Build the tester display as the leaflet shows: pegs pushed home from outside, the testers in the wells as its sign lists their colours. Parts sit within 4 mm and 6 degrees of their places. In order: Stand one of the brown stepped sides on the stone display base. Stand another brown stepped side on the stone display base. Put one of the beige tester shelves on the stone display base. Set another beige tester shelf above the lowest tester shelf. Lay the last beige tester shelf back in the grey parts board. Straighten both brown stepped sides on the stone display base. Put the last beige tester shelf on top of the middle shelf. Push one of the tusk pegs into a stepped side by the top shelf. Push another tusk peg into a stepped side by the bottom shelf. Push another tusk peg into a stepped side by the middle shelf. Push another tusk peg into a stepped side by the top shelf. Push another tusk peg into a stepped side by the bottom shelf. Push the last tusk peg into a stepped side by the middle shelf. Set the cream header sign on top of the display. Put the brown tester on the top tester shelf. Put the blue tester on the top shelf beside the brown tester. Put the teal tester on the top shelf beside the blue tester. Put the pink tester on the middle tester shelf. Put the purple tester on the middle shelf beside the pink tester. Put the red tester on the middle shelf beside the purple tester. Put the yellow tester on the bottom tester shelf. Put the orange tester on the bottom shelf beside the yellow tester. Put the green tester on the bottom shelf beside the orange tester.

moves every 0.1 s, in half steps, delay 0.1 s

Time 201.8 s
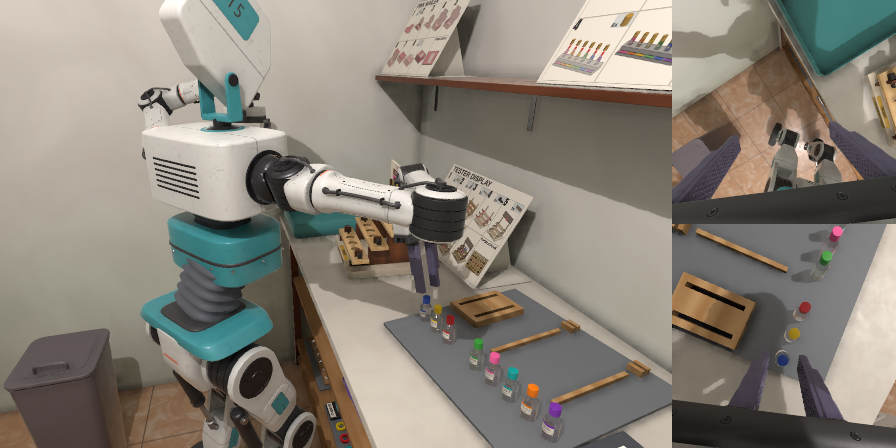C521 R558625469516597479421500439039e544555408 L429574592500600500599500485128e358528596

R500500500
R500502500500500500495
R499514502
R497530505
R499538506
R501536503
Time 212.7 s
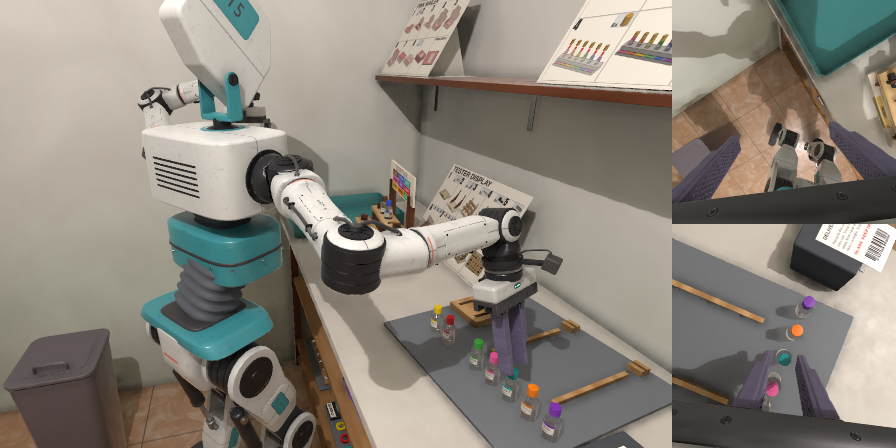C521 R584631405515597479421499439034e509562382 L430574592500600500599500485128e358528596

R500508500e498504499
Re498500499
hold
hold
R498502499500502500466
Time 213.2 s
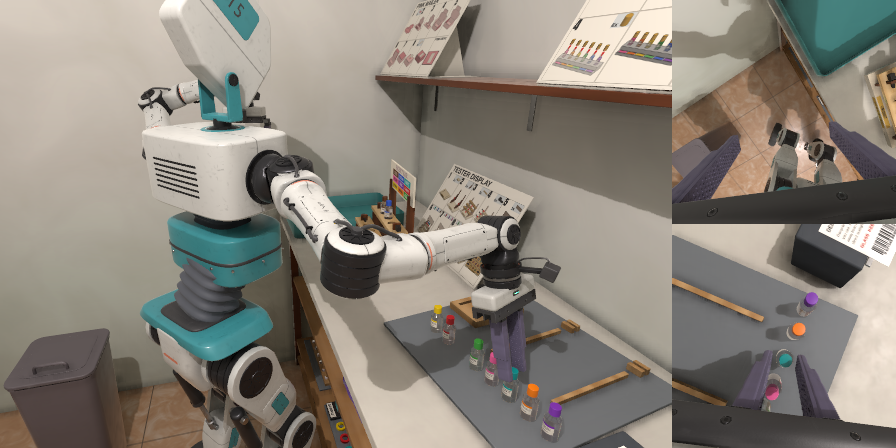C521 R584634405516597479421500439034e509563382 L430574592500600500599500485128e358528596

R500500500
hold
hold
hold
hold
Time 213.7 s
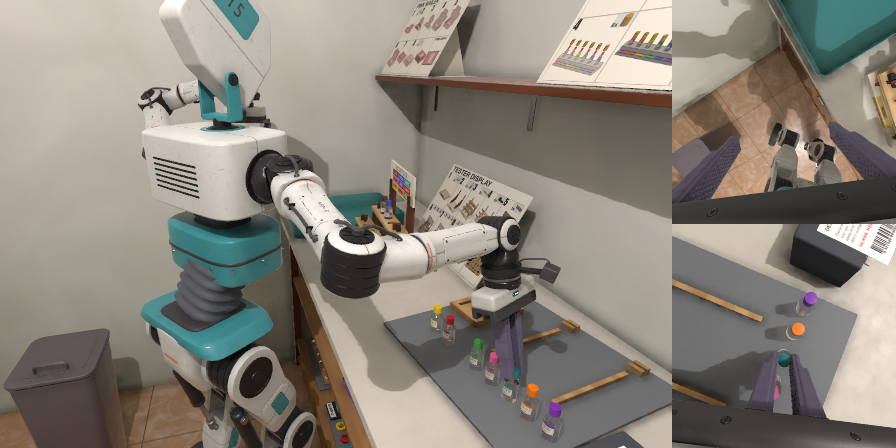C521 R584634405515597479420500440017e509563382 L429574592500600500599500485128e358528596

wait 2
R500496500
R500482500
R504468505
R532464524500498500500
R564468546500496500500
